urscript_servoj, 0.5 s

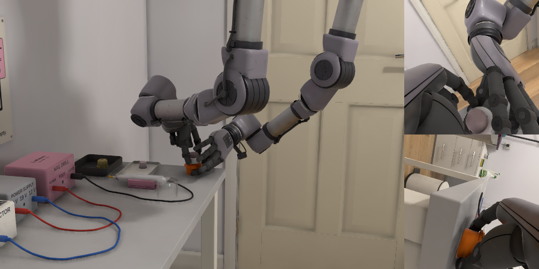R joints 2 -8 48 -111 75 -21, 353 72 17, 55 73 -41, -79 62 4, 68, tips 20 36 125, 24 86 126, 5 153 102, -20 145 97, -43 116 92. L joints -5 3 85 -138 76 113, 346 79 47, -19 -9 -98, -46 89 1, 31, tips 14 -14 124, 23 -77 125, 5 -44 68, -11 -41 61, -27 -38 56. Torso joints 639. Base. Camera -679 1114 455, 67 -70 -23, -72 -69 0
servoj([0.0263, -0.1343, 0.8362, -1.9353, 1.3142, -0.3661]) # right
rq_move(74) # right
set_thumb([0.020, 0.036, 0.125]) # right
set_index([0.024, 0.086, 0.126]) # right
set_middle([0.005, 0.153, 0.102]) # right
set_ring([-0.020, 0.145, 0.097]) # right
set_little([-0.043, 0.116, 0.092]) # right
servoj([-0.0819, 0.0543, 1.4879, -2.4095, 1.3193, 1.9759]) # left
rq_move(172) # left
set_thumb([0.014, -0.014, 0.124]) # left
set_index([0.023, -0.077, 0.125]) # left
set_middle([0.005, -0.044, 0.068]) # left
set_ring([-0.011, -0.041, 0.061]) # left
set_little([-0.027, -0.038, 0.056]) # left
set_torso([0.639])
set_base([0.000, 0.000, 0.0000])

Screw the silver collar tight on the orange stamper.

servoj([0.0257, -0.1350, 0.8367, -1.9357, 1.3120, -0.3669]) # right
rq_move(114) # right
set_thumb([0.022, 0.055, 0.119]) # right
set_index([0.022, 0.066, 0.124]) # right
set_middle([0.005, 0.152, 0.102]) # right
set_little([-0.043, 0.117, 0.091]) # right
servoj([-0.3027, 0.0195, 1.7098, -2.5984, 0.9206, 2.5712]) # left
rq_move(173) # left
set_thumb([0.015, -0.015, 0.124]) # left
set_middle([0.005, -0.044, 0.074]) # left
set_ring([-0.011, -0.040, 0.065]) # left
set_little([-0.027, -0.037, 0.059]) # left
set_base([0.000, 0.000, 0.0001])
